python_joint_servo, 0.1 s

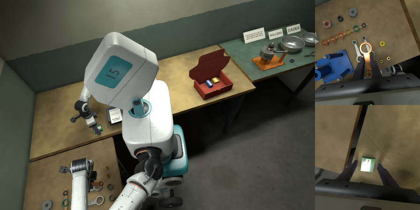R joints 101 39 -123 105 -88 63 -141, 435 -191 822, 0 0 -100, 42 -91 0, 79. L joints 124 55 -121 136 -90 73 -103, 367 211 952, 21 0 -98, 0 -100 0, 21. Torso joints 354. Base. Camera -22 464 1895, 2 -60 -80, -100 7 -7
right.servo_j([1.770, 0.672, -2.152, 1.841, -1.529, 1.094, -2.466])
right.gripper.move(0.079)
left.servo_j([2.158, 0.966, -2.105, 2.368, -1.573, 1.266, -1.797])
left.gripper.move(0.021)
torso.move(0.354)
base.move(0.000, 0.000, 0.000)

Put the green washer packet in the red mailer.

right.servo_j([1.754, 0.669, -2.157, 1.835, -1.546, 1.080, -2.460])
left.servo_j([2.160, 0.966, -2.104, 2.370, -1.572, 1.267, -1.796])
left.gripper.move(0.017)
